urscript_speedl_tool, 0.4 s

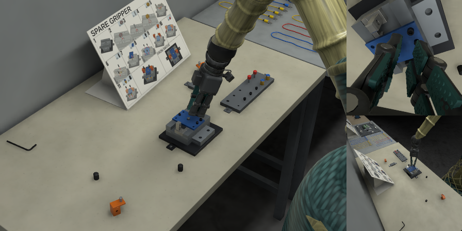R 78 1057 1344, -29 96 -4, 13 0 -99, 18. Base. Camera 1164, 0 63 78, 100 0 0

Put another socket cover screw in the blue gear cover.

speedl(in_tool([0.160, -0.124, -0.048, 0.01, 0.43, -1.09]), a=5)
rq_move(196)
set_base([0.000, 0.000, 0.000])
